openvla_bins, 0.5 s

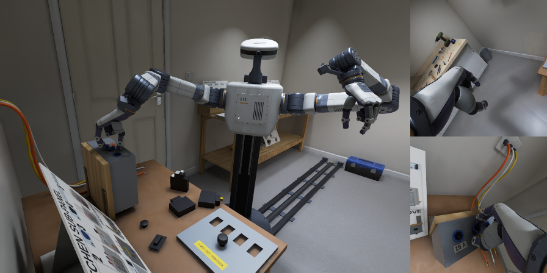R -317 33 697, -5 95 32, -100 -5 1, 29, tips 15 23 124, 24 68 125, 7 68 125, -10 42 59, -22 41 53. L 471 -29 648, -4 95 32, -27 -32 91, 26, tips 15 -19 125, 15 -75 125, 6 -43 74, -10 -40 66, -22 -39 59. Base. Camera 497, 4 -95 -32

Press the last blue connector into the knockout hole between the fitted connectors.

129 120 126 128 128 128 84 128 128 128 128 128 128 127 129 128 128 128 132 128 126 133 128 128 128 128 128 128 69 128 128 128 128 128 128 128 128 128 128 128 128 128 128 128 128 128 128
